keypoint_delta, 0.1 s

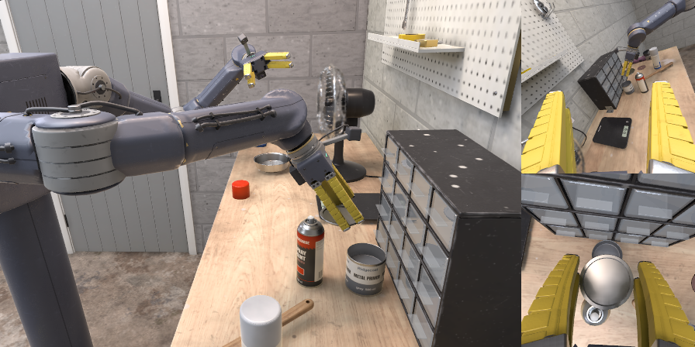R 167 368 667, 56 83 -3, -5 0 -100, 80. L 26 151 1166, 36 7 -93, -88 36 -32, 110. Camera 553, -1 39 92, 100 3 0

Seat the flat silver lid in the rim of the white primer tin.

R524522498501498495501498504 L500500500
